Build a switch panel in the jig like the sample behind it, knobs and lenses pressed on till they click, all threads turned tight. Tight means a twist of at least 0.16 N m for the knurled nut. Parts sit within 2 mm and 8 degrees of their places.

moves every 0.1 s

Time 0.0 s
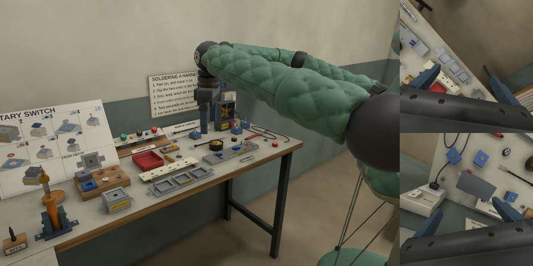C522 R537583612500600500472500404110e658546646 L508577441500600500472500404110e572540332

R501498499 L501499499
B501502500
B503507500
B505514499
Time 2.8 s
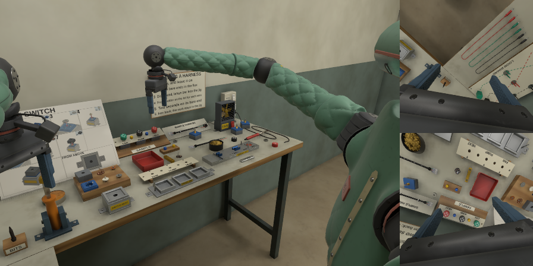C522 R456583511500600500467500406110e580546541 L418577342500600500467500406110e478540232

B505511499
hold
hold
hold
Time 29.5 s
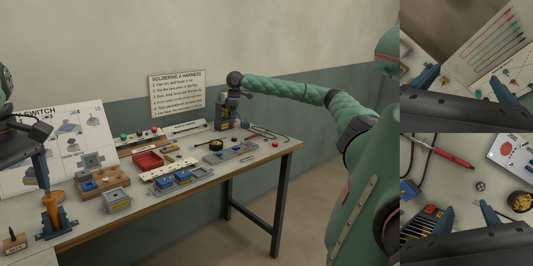C522 R547617570500600500475500403058e670583543 L417577342500600500467500406110e475541231

R529498546501489500500e508507497 Le496501505
R529497546501490500500
R529497547501490500500
R530499547501490500500
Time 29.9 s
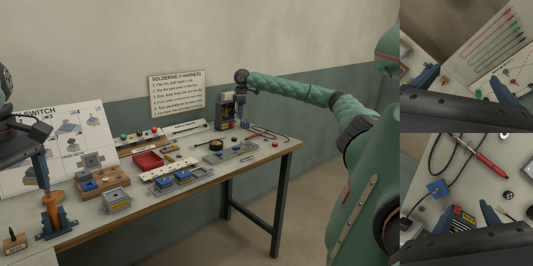C522 R561617593500600499493499400058e674585541 L417577342500600500467500406110e475542230

R526500542501490500500
R521505533501491500500
R515510522501493500500
R508512511
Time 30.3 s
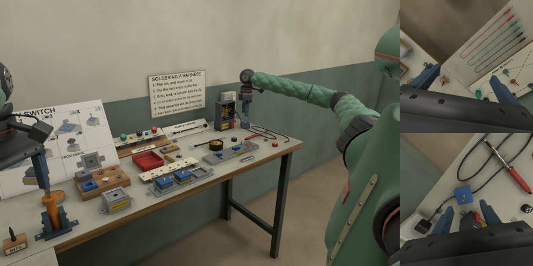C522 R570619607500600500506500400058e676585541 L417577342500600500467500406110e475542230

R503510503
R500505499
R500500498
hold
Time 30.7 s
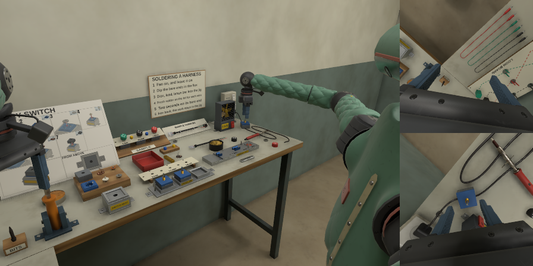C522 R571623608500600500506500400058e676586541 L417577342500600500467500406110e475542230

hold
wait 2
R500498498
R499497497
hold
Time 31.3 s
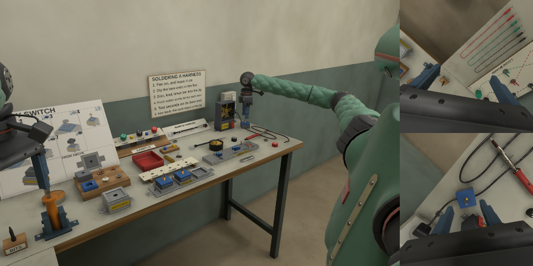C522 R570623608500600500506500400058e676586541 L417577342500600500467500406110e475542230

hold
R501498499
hold
R501502499
R501509499500499500500e496502501
R501515499e495503502
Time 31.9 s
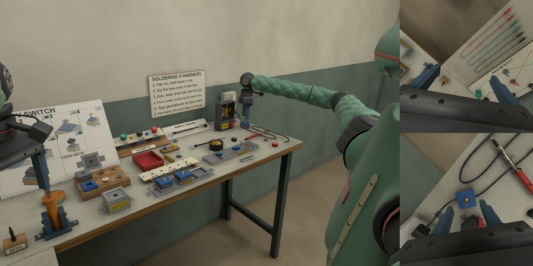C522 R570625608500600500507500400058e677586540 L417577341500600500467500406110e475542230

R501518499
R501518499
R501516499
R501512499
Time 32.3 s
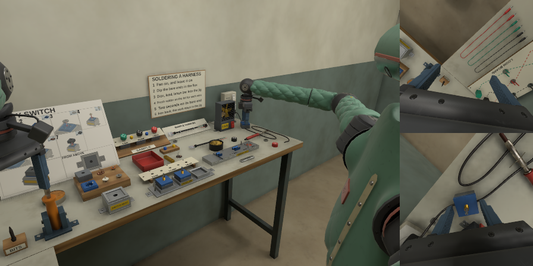C522 R570633608500600500507500400058e677587540 L417577342500600500467500406110e475542230

R501508499
R500503499
hold
hold
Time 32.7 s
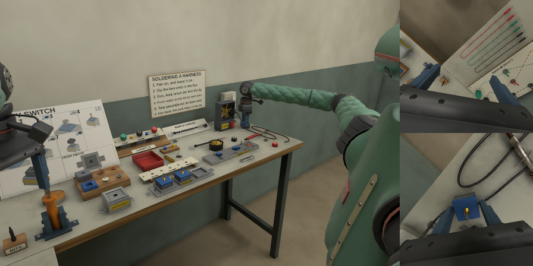C522 R570636608500600500507500400058e677587540 L417577342500600500467500406110e475542230

R501498499500500500460
R501498499500500500460
R501498499500500500460
R500498498500500500460
R500498498500500500490
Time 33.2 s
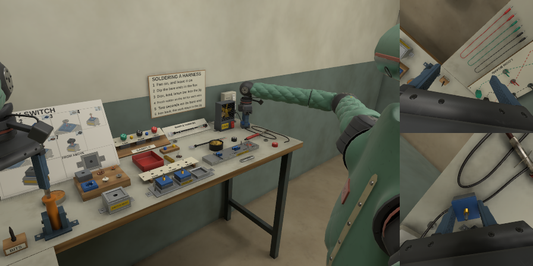C522 R571636608500600500507500400047e677587540 L417577342500600500467500406110e475542230

R501498499500500500490
R501498499500500500490
hold
hold
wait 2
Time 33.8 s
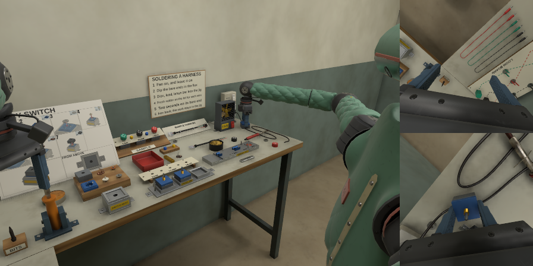C522 R571636608500600500507500400047e677587540 L417577342500600500467500406110e475542230

R501487499
R501474499
R500459498
R501451493
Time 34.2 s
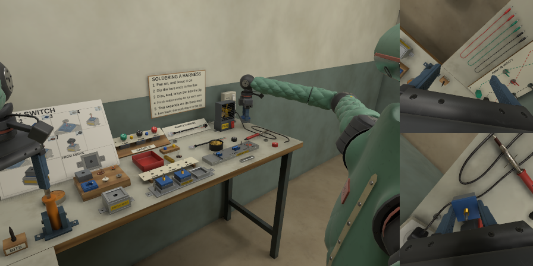C522 R570624608500600500507500400047e677586540 L417577342500600500467500406110e475542230

R506459477e502502499
R508472461e511508495
R502485450e512510494
R492494446500499500500
